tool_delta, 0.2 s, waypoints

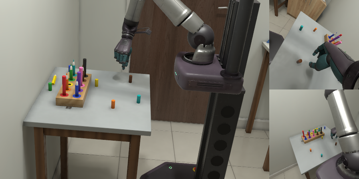R 4 694 1706, 0 100 1, -29 1 -96, 16, tips 15 25 125, 15 69 126, 7 43 74, -10 40 66, -21 39 60. Base. Camera 790, 3 44 90, 100 -8 0

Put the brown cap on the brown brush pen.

R531482535500501500499t500500500i499499499m500500500r500500500l500500500 B500500500
